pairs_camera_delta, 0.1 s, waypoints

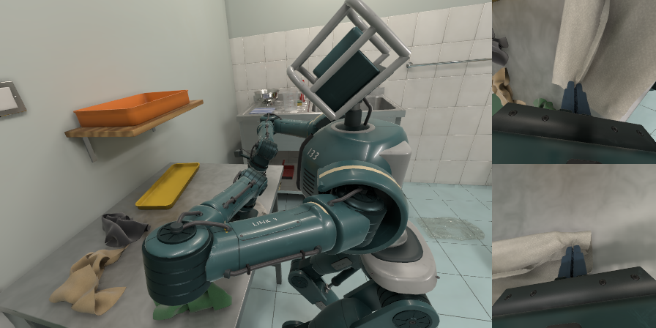R -13 110 873, -39 77 51, 27 -43 86, 2. L -65 206 681, -39 77 51, 88 48 -4, 2. Base. Camera 1330, -10 -90 -42

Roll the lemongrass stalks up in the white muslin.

R: position x=+3 y=+3 z=+1 rotation rx=+0.2 ry=-0.3 rz=+0.5 grip=+1 | L: position x=+1 y=+3 z=+1 rotation rx=+0.4 ry=+0.2 rz=-0.5 grip=+1 | base forward=+0 left=+0 turn_left=+0.0
